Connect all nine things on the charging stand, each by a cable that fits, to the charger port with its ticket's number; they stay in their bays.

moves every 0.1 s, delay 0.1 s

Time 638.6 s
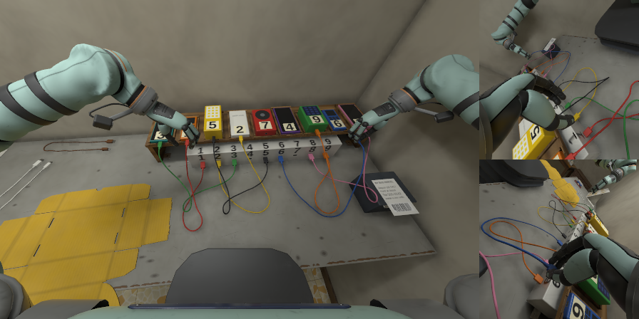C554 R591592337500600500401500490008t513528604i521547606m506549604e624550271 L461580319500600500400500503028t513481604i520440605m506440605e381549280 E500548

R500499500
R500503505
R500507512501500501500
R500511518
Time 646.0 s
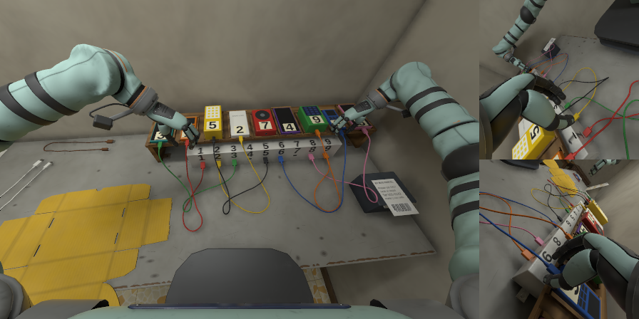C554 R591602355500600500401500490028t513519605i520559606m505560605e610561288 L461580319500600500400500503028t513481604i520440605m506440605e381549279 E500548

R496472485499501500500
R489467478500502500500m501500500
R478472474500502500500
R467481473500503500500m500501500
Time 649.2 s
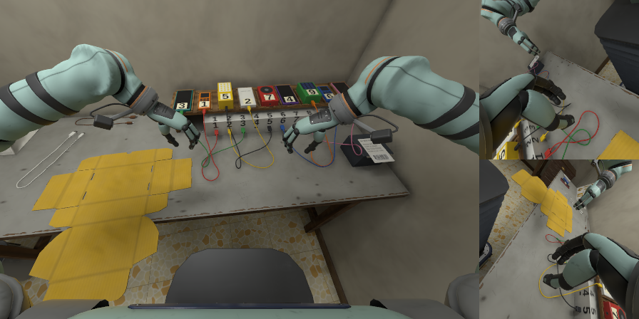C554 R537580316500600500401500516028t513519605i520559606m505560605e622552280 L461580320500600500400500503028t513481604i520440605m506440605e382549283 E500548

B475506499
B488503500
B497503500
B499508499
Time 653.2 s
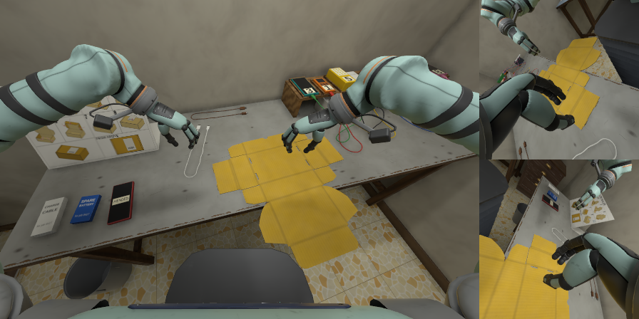C554 R536580316500600500401500516028t513519605i520559606m505560605e621552276 L461580320500600500400500503028t513481604i520440605m506440605e382549278 E500548

B546535498
B542532498
B536527498
B528521498
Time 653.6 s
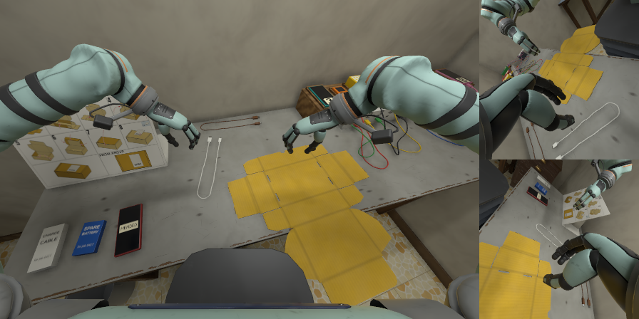C554 R538580315500600499401501516028t513519605i520559606m505560605e622551275 L462580319500600500400500503028t513481604i520440605m506440605e382548278 E500548

B517513499
hold
hold
hold
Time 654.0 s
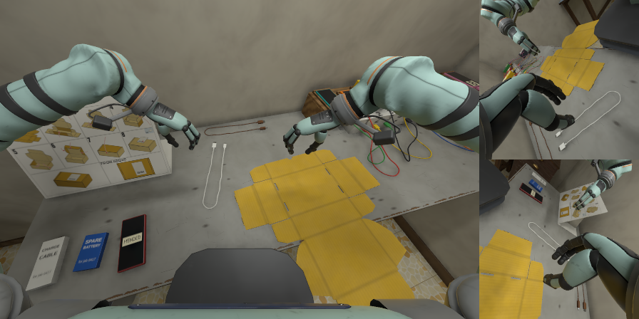C554 R538580314500600499401501516028t513519605i520559606m505560605e622551274 L462580318500600500400500503028t513481604i520440605m506440605e382548278 E500548

hold
hold
hold
hold
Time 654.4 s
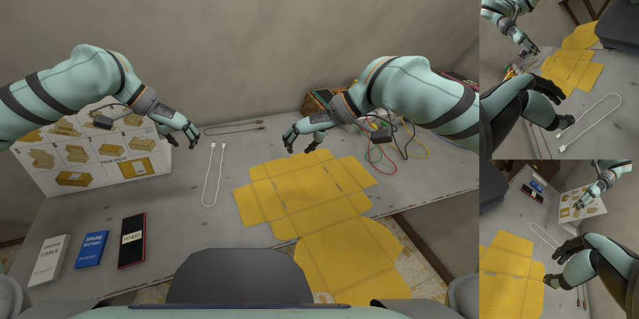C554 R537580315500600499401500516028t513519605i520559606m505560605e621552276 L461580320500600500400500503028t513481604i520440605m506440605e381549279 E500548

hold
hold
hold
R499503511500504500500t500501500i500499500 Lt500501500i500499500m500499500
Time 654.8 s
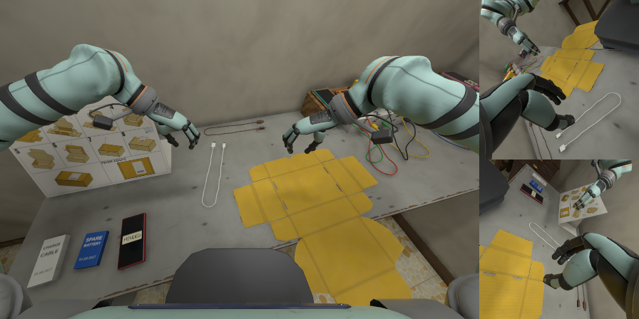C554 R537580315500600500401500516028t513519605i520559606m505560605e621551277 L461580319500600500400500503028t513481604i520440605m506440605e381549280 E500548

R496507525501509500500m500499500
R495510535501513500500
R495511541501516500500
R495512543501518500500
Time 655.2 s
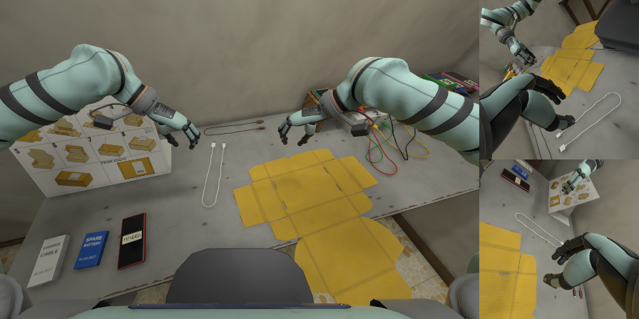C554 R536584327500600499405500531026t513520605i520558606m505559605e618554280 L461580319500600500400500503030t512482604i520439605m506439605e381549280 E500548

R494513544501518500500
R494513544501517500500
R495512544501517500500
R495512545502518500500
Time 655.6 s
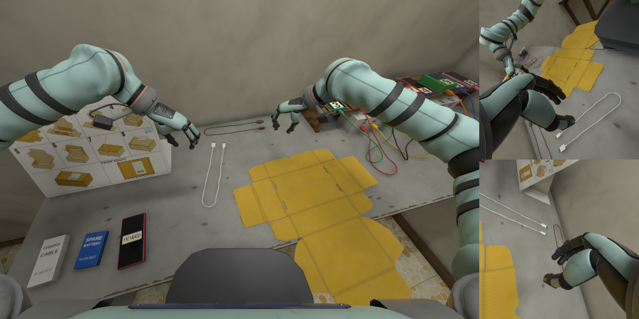C554 R533591350500600499418501558026t513520605i520558606m505559605e607559291 L461580319500600500400500503030t512482604i520439605m506439605e381549279 E500548

R494513545502518499500
R494513544502518499500
R495513543502518500500
R495514540502517500500
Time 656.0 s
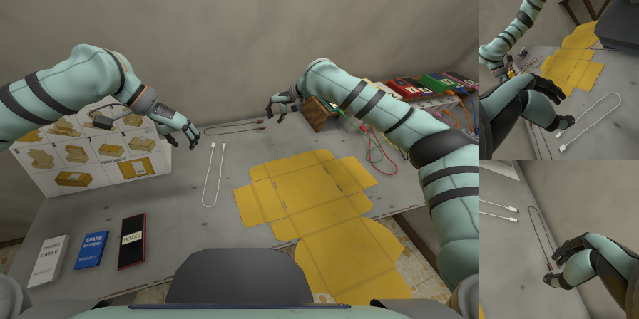C554 R530597368500600499434501575026t513520605i520558606m505559605e598561297 L461580319500600500400500503030t512482604i520439605m506439605e381549279 E500548

R495515535501517500500
R497516530501518499500
R498518525502518499500
R498519521502518500500
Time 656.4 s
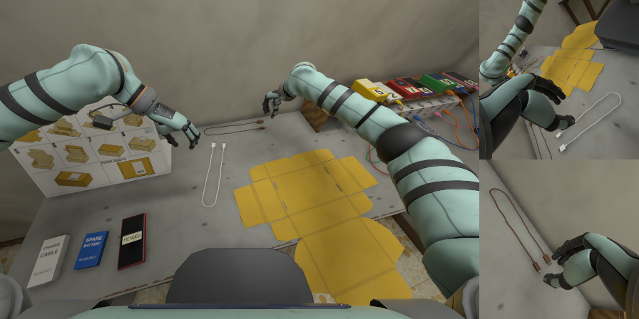C554 R529605383500600498456501590026t513520605i520558606m505559605e585563303 L461580319500600500400500503030t512482604i520439605m506439605e381549279 E500548

R498519518502517500500
R498517514502514499500
R498513510501511499500
R500506505501506500500
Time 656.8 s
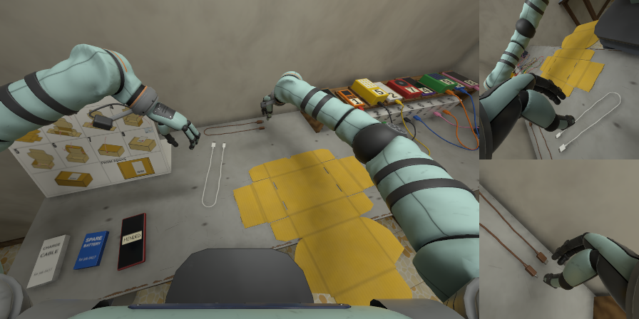C554 R528613391500600499478501598026t513520605i520558606m505559605e574565305 L461580319500600500400500503030t512482604i520439605m506439605e381549279 E500548

R501500501501502500500
hold
hold
hold
hold
